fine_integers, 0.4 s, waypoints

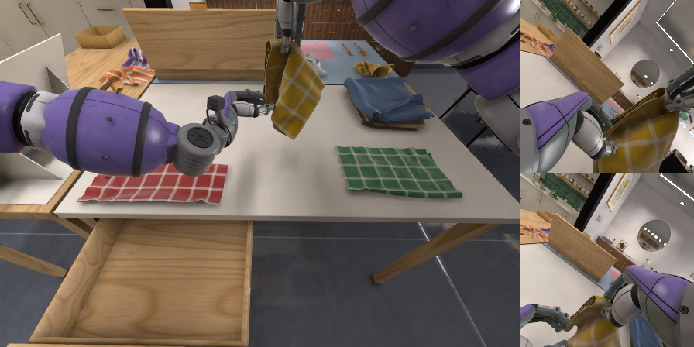R 621 -47 1112, 26 1 -97, 96 5 26, 1, tips 14 42 122, 21 57 125, 4 57 125, -13 53 121. L 611 -13 997, 47 -87 -18, -88 -47 0, 23, tips 15 -28 124, 21 -66 125, 4 -66 125, -13 -66 122. Base. Head 0 50. Camera 180 0 1252, 64 0 -77, 0 -100 0
62055,-4689,111187,20243,21400,2776,58,1427,4179,12211,2124,5730,12526,386,5745,12466,-1289,5300,12132,61114,-1292,99661,17268,-10328,14375,2299,1494,-2770,12418,2083,-6552,12530,388,-6585,12526,-1262,-6571,12176,0,0,0,-15,8721

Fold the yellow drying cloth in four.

62054,-4703,111199,20244,21396,2775,0,1637,5296,11795,2040,4668,12129,411,5323,12272,-1281,5324,12207,61567,-1097,99723,17013,-11158,13602,2341,1494,-2693,12463,2089,-6589,12512,385,-6594,12530,-1264,-6644,12098,1,-1,0,4,8694
